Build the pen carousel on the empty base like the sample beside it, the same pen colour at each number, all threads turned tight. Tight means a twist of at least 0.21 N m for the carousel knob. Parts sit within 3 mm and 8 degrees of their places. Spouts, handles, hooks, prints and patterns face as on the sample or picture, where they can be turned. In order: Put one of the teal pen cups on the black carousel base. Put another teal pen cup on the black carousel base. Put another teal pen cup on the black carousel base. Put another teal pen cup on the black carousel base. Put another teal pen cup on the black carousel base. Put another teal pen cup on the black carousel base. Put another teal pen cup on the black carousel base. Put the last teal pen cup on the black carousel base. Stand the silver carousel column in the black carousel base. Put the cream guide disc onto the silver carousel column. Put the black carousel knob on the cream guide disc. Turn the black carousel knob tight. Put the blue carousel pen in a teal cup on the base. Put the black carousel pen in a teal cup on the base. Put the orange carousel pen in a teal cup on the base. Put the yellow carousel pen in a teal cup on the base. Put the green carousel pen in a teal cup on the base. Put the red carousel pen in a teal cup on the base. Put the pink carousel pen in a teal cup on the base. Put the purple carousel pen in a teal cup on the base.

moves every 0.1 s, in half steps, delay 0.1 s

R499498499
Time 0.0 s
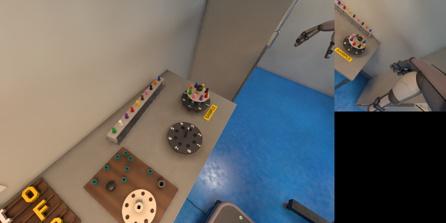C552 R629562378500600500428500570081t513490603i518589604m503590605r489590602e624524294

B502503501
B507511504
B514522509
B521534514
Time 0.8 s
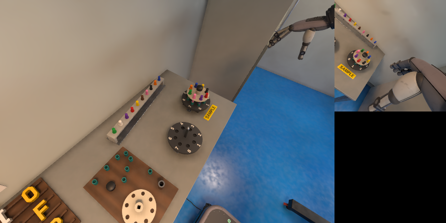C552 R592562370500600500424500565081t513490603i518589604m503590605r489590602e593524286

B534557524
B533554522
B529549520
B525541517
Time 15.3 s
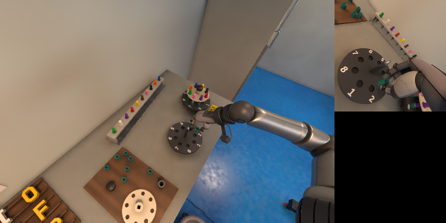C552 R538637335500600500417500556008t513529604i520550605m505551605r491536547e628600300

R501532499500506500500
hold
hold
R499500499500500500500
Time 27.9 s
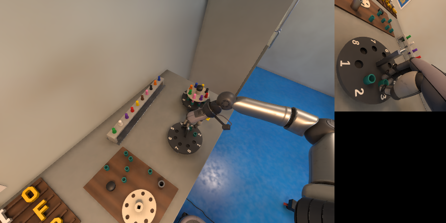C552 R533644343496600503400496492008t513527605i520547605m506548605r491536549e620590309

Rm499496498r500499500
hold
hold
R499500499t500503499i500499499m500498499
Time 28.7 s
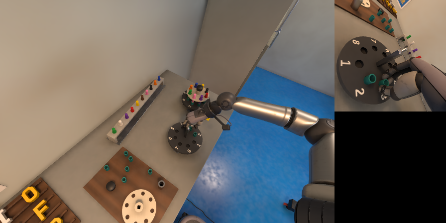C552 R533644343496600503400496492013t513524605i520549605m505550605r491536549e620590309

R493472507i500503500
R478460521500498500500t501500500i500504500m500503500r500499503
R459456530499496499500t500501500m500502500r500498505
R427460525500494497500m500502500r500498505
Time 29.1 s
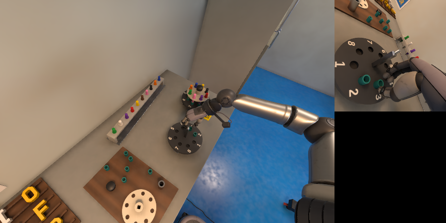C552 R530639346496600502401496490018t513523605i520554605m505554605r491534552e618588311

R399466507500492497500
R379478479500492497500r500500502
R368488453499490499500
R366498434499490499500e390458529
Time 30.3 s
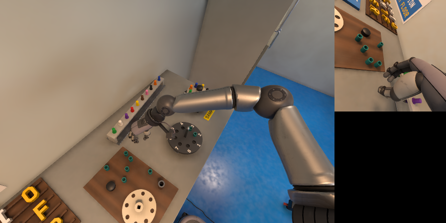C552 R475639321500600500403500477019t513524605i520554605m505555605r491534555e566570318

R422522447500494500500
R453518465
R477510481
hold
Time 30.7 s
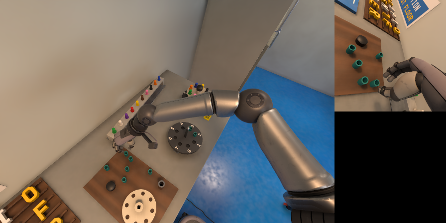C552 R465642314500600500403500474019t513524605i520554605m505555605r491534555e555571316

hold
hold
hold
R500510497t500495500i499506500m500505500
R501522499e500518503
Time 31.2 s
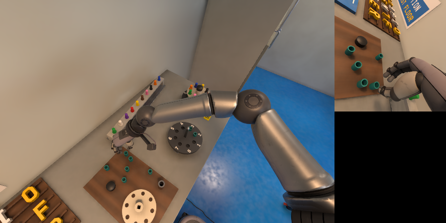C552 R464642314500600500403500474023t513521605i520557605m505557605r491534555e555572315

R501532499
R501536499
R500534497
R502528496
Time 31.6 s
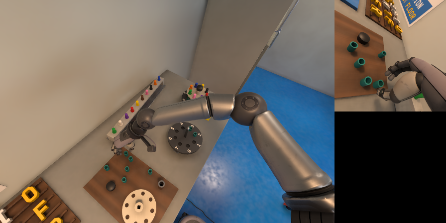C552 R464648314500600500403500474029t513519605i519560605m505560605r491534555e554575316

hold
R500508497
hold
hold
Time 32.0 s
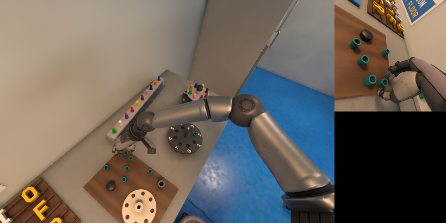C552 R465650314500600500403500474029t513519605i519560605m505560605r491534555e554576316

R500498497
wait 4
R501496499
hold
hold
R502498496
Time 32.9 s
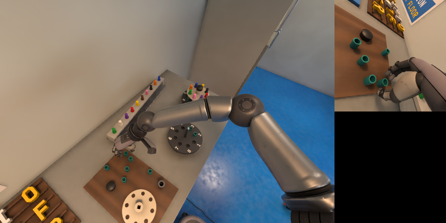C552 R465649314500600500403500474029t513519605i519560605m505560605r491534555e554576316

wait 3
R500500497t500506500i500496500m500495500
R500502497
Rt500506500i500496500m500495500
R500502497t500505500i500496500m500495500
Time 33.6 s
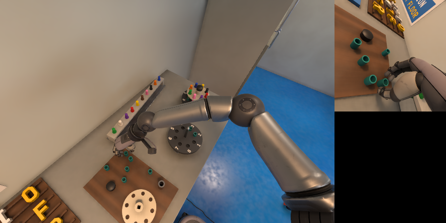C552 R465650314500600500403500474020t513524605i519557605m505556605r491534555e554576316

Rt500505500i500496500m500495500
Rt500505500i500496500m500495500
Rt500505500i500496500m500495500
R500496497t500500499i500496500m500499500
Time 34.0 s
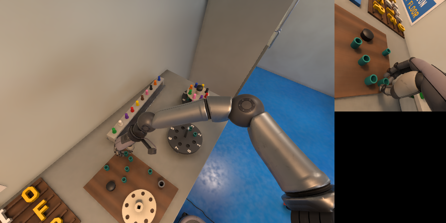C552 R465650314500600500403500474011t513528605i520553605m505551606r491534555e554576316

R501482499t500503499i501500500m500498499
R507466502500498500500t500508497i500499499m500497498r500500499
R529452514500496500500t501510497i500498499m500496498r500500497
R557446526500494500500i499497499
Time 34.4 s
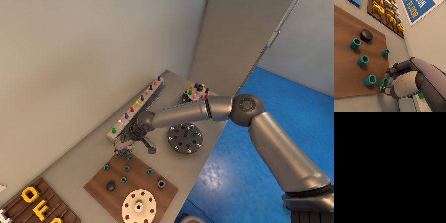C552 R466647315500600500404500474009t513530604i520552605m506550605r491534554e556574316

R588450541500492500500
R609460552500490500500t500507498m499495498r500500498
R623472558500490500500r500500498
R628480561500490500500t500508498i499496499r500500498e624518515
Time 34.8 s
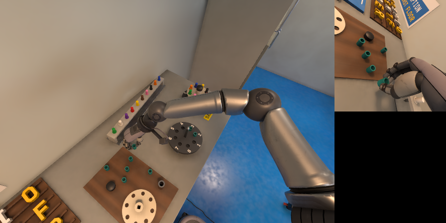C552 R478640321500600500405500470009t513530604i520552605m505550605r491534551e571572320

R630484562500490500500r500500498
R630486562500490500500r500501498
R630488562500490500500r500501498
R628490563499490499500
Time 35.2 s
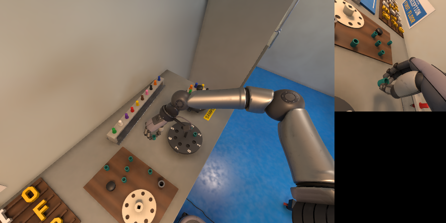C552 R498638331499600500406499465008t513530604i519552605m505550605r491535549e589576320

R627494562499490499500
R623500560500490497500r500501499
R602506550501490499500
R578512536
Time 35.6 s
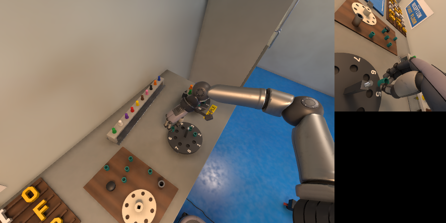C552 R517638341500600500408500460008t513530604i519552605m505550605r491536548e602580318

R547510521t500505498i500497499m500497499
Rr500500501
hold
hold
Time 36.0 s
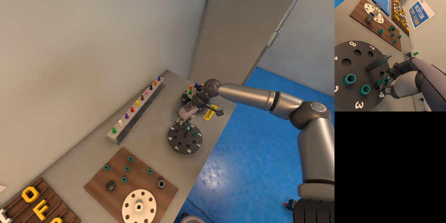C552 R525639345500600500409500458009t513529604i520552605m505550605r491536548e605581317

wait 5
R497500497
hold
hold
R499498499
hold
hold
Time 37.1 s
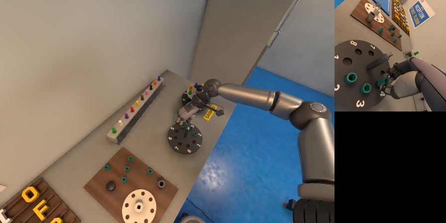C552 R525639345500600500409500458009t513529604i520552605m505550605r491536548e605581317

R500504500498500504500
R501510501497500508500
R501512501
R501512499
R501510499
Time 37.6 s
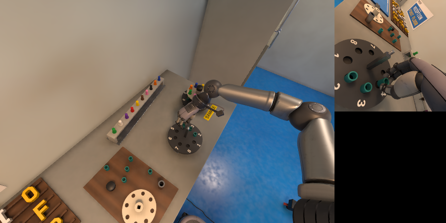C552 R525641345497600499409496458009t513529604i520552605m505550605r491536548e605582317

R500510497
R499512499
R499514499
hold
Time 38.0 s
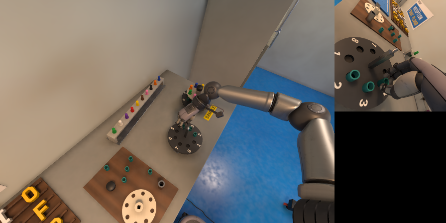C552 R525643345496600499409496458009t513529604i520552605m505550605r491536548e605582317

hold
hold
hold
R500500497t499504499i499498499
Rt500501500i500499500m500499500
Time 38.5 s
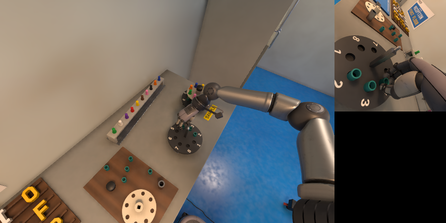C552 R525644345496600499409496458009t513529604i520552605m505550605r491536548e605582317

R500502497t500499500i500501500m500501500
R499498499t500498500i500502500m500502500
R499480499500502500500t500497500i500503500m500503500
R495458494500508500500i500503500m500503500
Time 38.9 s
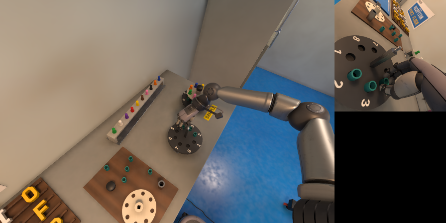C552 R525644345496600499409496458012t513527604i520553605m505551605r491536548e605582317

R482438481499518499500t500498500i500501500m500503500r500499501
R463430461499528499500t500498500r500499504
R437440436499538499500r500499505
R415456415500546497500r500499504
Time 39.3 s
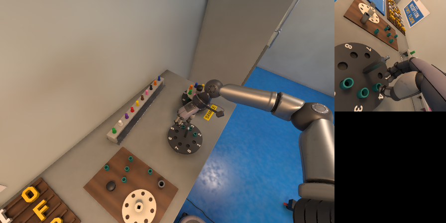C552 R522636342497600499406497467017t512525604i520555605m505554606r491535551e607581316

R398478401500550497500r500499503e471484510
R392494393499552499500r500499502e449474515
R387506389499554501500e427468519
R389512388499554501500r500500501
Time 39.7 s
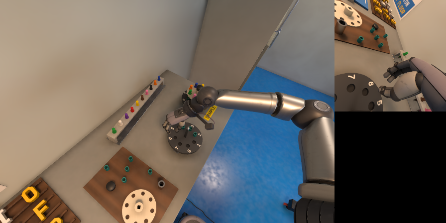C552 R505632326499600500400499496018t512524604i520555605m505555606r492534555e601577318

R389516388499554501500
R389516388500554500500
R387518389500554500500
R387518389500554500500e336472486
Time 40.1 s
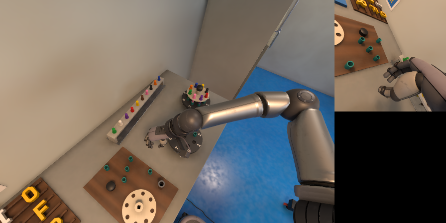C552 R491635311500600500402500520018t512524604i520555605m505555606r492534555e581569320

R389522390500554503500e331488472
R394524393500552503500e332502458
R412526410500546503500
R433526429499536501500
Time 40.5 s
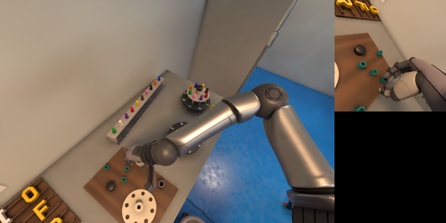C552 R474638295500600500411500546018t512524604i520555605m505555606r492534555e556568315

R459520456500524500500
hold
R493504490
hold
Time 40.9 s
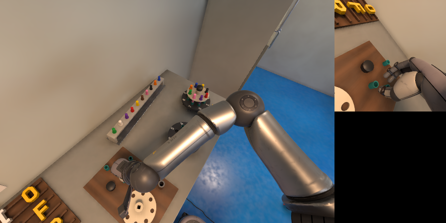C552 R467642289501600500418500557018t512524604i520555605m505555606r492534555e547569311

hold
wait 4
R503500500
hold
hold
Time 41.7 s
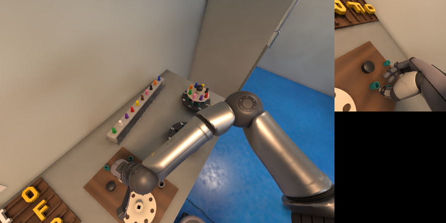C552 R467642289500600500418500558018t512524604i520555605m505555606r492534555e547569311

hold
R499498499
hold
R499500499t500495500i500504501m500504500
R500510497t500494500i500505501m500506500
R499522496i500505500
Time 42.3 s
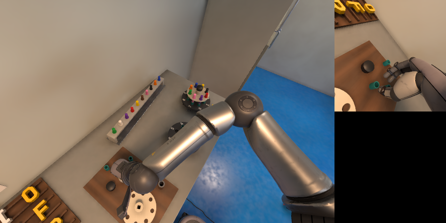C552 R467642289500600500418500558022t512522604i520557605m505557606r492534555e547569311

R499532496
R499538496
R500534497
R501528499
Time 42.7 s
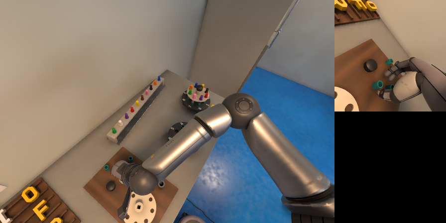C552 R467647288500600500418500558029t512518604i520560605m505561606r492534555e545572311

hold
hold
R500502497
hold
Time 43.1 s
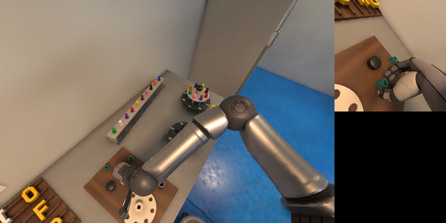C552 R467649289500600500418500558029t512518604i520560605m505561606r492534555e545573311

hold
hold
R500500497t500506500i500495500m500494500
R500502497
Ri500495500m500494500
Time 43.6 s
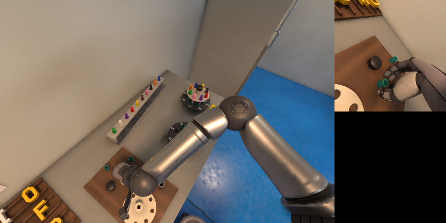C552 R467650288500600500418500558020t512523604i520556605m505556606r492534555e545573311

Rt500504500i500495500m500494500
Rt500504500i500495500m500494500
Rt500504500i500495500m500494499
Rt500504500i500495500m500494499
